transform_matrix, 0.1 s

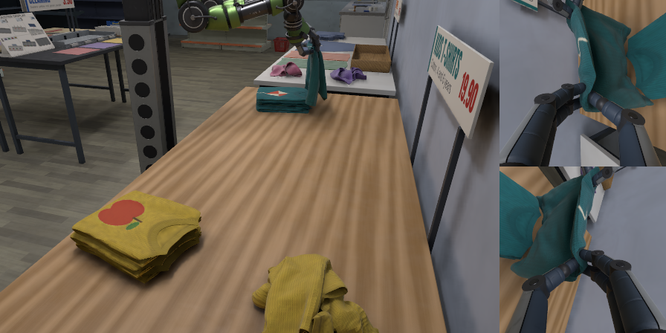R 570 -61 266, 62 56 -55, 52 23 82, 0, tips 0 -12 144, 12 3 146, -12 0 147. L 571 101 266, 62 -56 -55, -52 23 -82, 0, tips 0 14 144, 12 -3 147, -12 -2 145. Base. Camera 412 -1583 504, -5 89 -45, 100 6 0
right matrix: -0.584 0.520 0.624 0.570 0.798 0.228 0.558 -0.061 0.148 0.824 -0.548 0.266; gripper: 0.000; thumb: 0.000 -0.012 0.144; index: 0.012 0.003 0.146; middle: -0.012 0.000 0.147
left matrix: -0.587 -0.519 0.621 0.571 -0.796 0.234 -0.558 0.101 0.144 -0.823 -0.550 0.266; gripper: 0.000; thumb: 0.000 0.014 0.144; index: 0.012 -0.003 0.147; middle: -0.012 -0.002 0.145
base: 0.000 0.000 0.000

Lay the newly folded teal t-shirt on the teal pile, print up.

right matrix: -0.595 0.511 0.621 0.541 0.792 0.242 0.560 -0.062 0.136 0.825 -0.549 0.257; thumb: 0.000 0.019 0.125; index: 0.012 -0.022 0.131; middle: -0.012 -0.025 0.130
left matrix: -0.602 -0.510 0.615 0.541 -0.787 0.250 -0.564 0.101 0.134 -0.823 -0.552 0.257; thumb: 0.000 -0.016 0.126; index: 0.012 0.023 0.131; middle: -0.012 0.021 0.131
